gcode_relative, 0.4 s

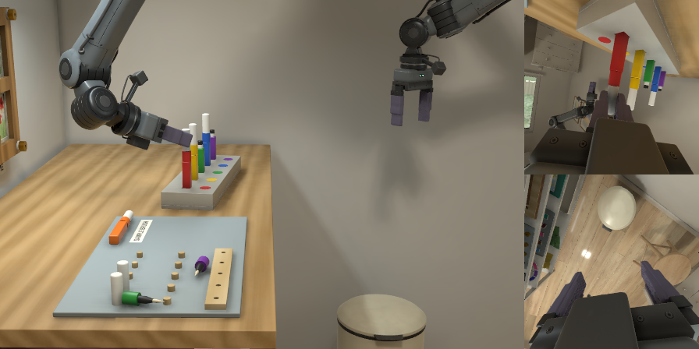R 80 -249 140, 0 0 -100, -17 -99 0, 94. L 309 304 142, -20 -90 -39, 98 -21 0, 16. Base. Camera -761 1309 437, 63 -74 -25, -76 -65 0

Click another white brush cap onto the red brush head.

T2 G91 G1 X-4.5 Y-0.5 Z-12.1 A0.0 B0.0 C0.0 S0.0
